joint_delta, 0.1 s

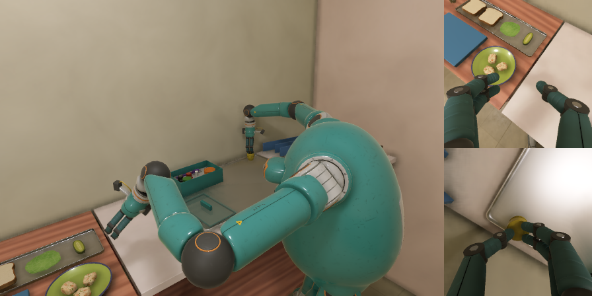R joints 55 84 -55 55 -84 82 68, 427 -647 64, 0 0 -100, -9 100 0, 11, tips 0 -15 145, 12 13 146, -12 13 146. L joints 56 79 -37 114 -117 71 -41, 544 330 194, 64 -2 -77, -1 -100 1, 60, tips 0 39 146, 12 -39 147, -12 -38 147. Torso joints 486. Base. Camera -18 896 689, 35 -87 -35, -93 -35 -6

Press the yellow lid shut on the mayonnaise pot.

R506499500495501508495505t500498501i500503502m500503502 L503503503503501502501501t500500500i500500500m500500500 B500500500
